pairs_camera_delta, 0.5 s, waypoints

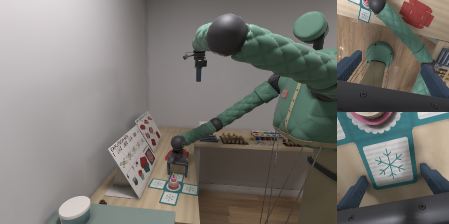R 57 389 1043, 0 98 20, -97 -5 24, 98. L 184 -199 1017, 0 98 20, 11 -20 97, 110. Base. Camera 1457, 0 -98 -20

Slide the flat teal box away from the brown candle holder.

R: position x=+0 y=+2 z=+0 rotation rx=+0.0 ry=+0.0 rz=+0.1 grip=-7 | L: position x=+0 y=+0 z=+0 | base forward=+0 left=+0 turn_left=+0.0
